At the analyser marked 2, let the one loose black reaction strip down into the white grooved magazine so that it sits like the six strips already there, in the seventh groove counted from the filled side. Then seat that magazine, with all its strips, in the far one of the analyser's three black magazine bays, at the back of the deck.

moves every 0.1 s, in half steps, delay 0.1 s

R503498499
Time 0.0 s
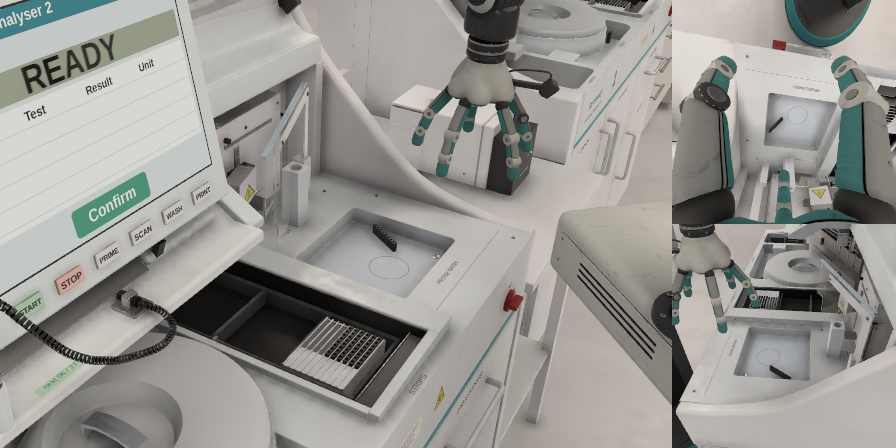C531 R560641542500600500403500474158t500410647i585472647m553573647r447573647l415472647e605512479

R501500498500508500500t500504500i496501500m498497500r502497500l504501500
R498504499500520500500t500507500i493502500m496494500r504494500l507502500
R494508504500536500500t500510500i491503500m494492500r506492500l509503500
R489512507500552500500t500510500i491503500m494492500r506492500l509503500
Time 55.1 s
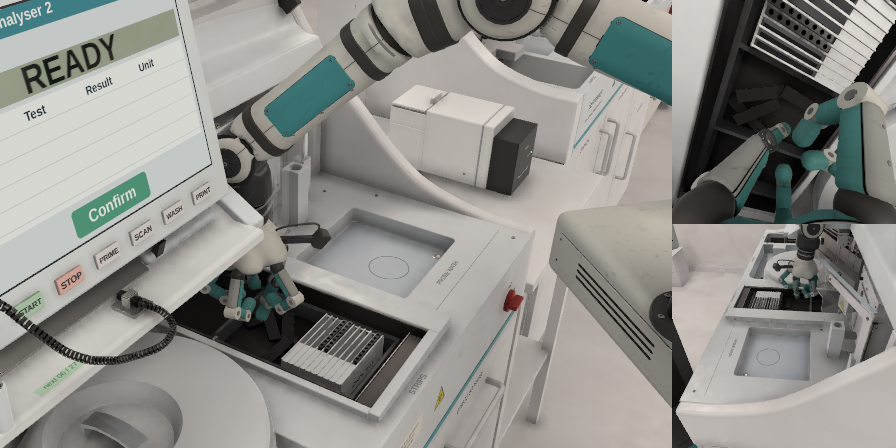C531 R480685491510599495416505446020t500500647i526491608m516522609r484522608l474492609e550557471

R500530506508492513500
R501524503505496510500
R502518501
R504514499
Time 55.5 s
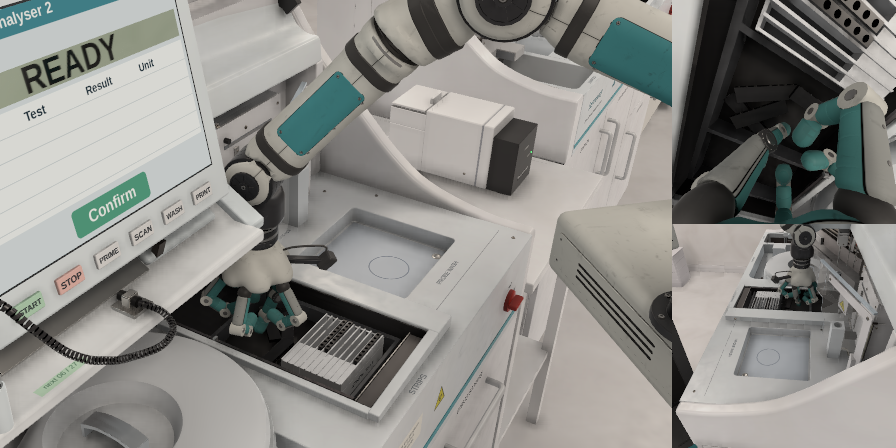C531 R480692492500600500419500441020t500500647i526491608m516522609r484522608l474492609e550558471

R508510501
R512506502
R515500505
R517496506500500500500
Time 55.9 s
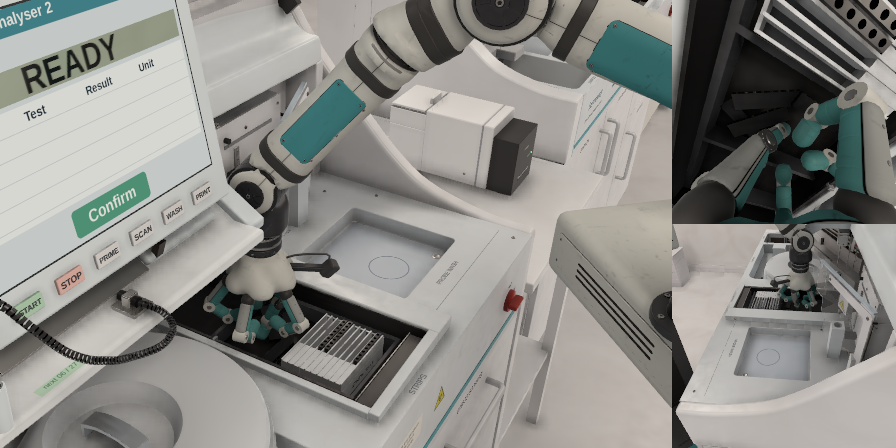C531 R481695493499600500419500441020t500500647i526491608m516522609r484522608l474492609e550559471

R517496506
R517498506
R515498505
R510498501
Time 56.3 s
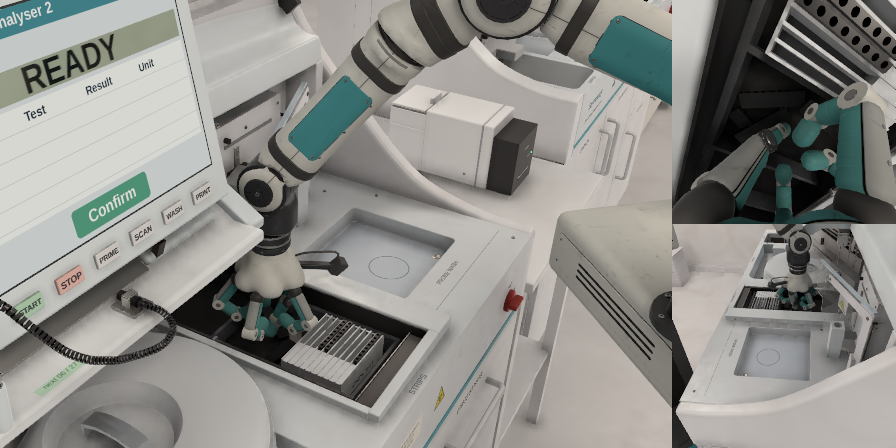C531 R484695495500600500419500441020t500500647i526491608m516522609r484522608l474492609e551557472

hold
hold
R499486497
R498476495
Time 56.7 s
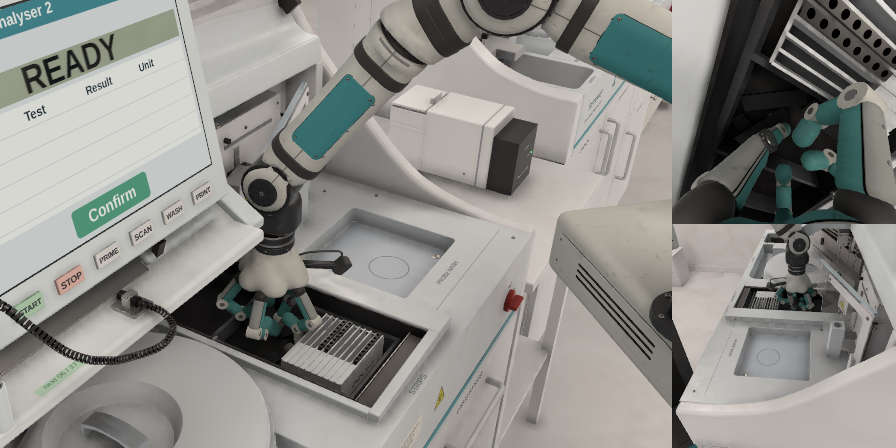C531 R485695495500600500419500441020t500500647i526491608m516522609r484522608l474492609e551557472

R493472485495500496500
R488474474491502490500
R484474467490504488500
R482474462488504487500
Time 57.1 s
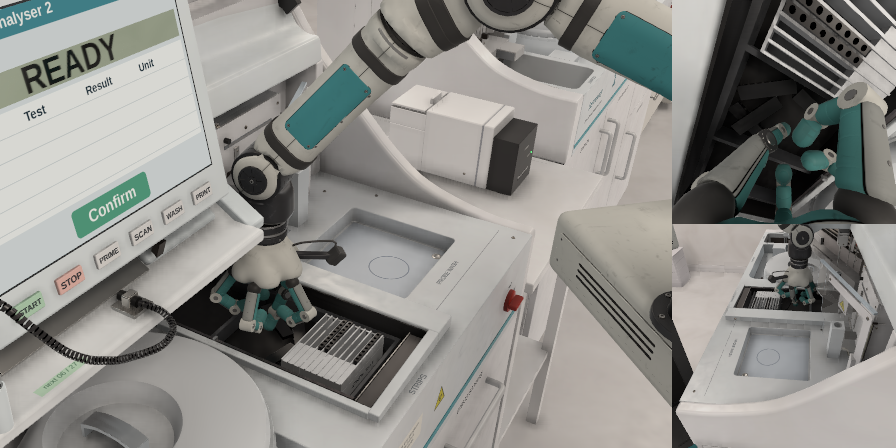C531 R483690492503600497419500442020t500500647i526491608m516522609r484522608l474492609e551556471

R485476465487504489500
R489480471490504492500
R495488483494502494500
hold
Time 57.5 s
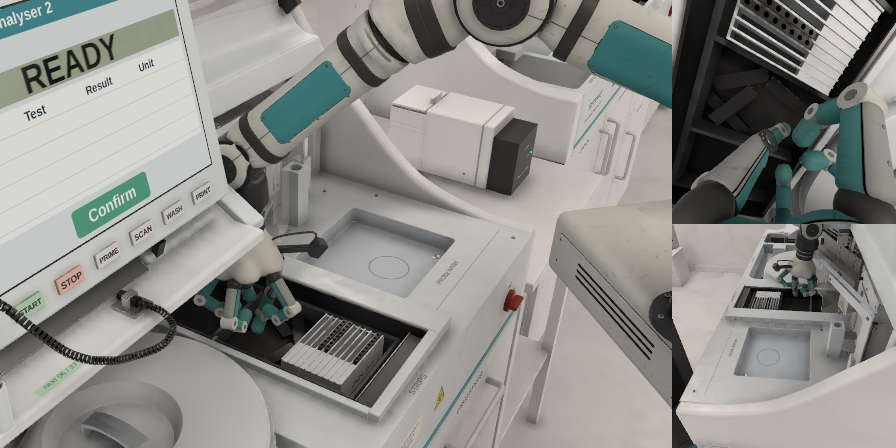C531 R480685485511599488417503444020t500500647i526491608m516522609r484522608l474492609e549559469

R496496494
hold
R498498493
R506498496496500505500
